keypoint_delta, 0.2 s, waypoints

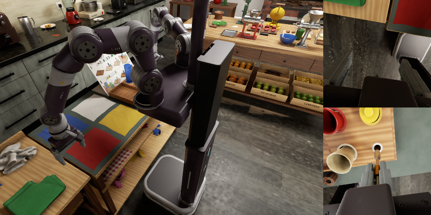R -78 766 1364, 0 100 0, 49 0 87, 13. L -387 652 466, 0 100 0, 51 0 86, 94. Base. Camera 931, -1 66 75, 100 2 0

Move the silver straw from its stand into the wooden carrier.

R498500503501500504496500496 L500500500500500499500500499 B500500500
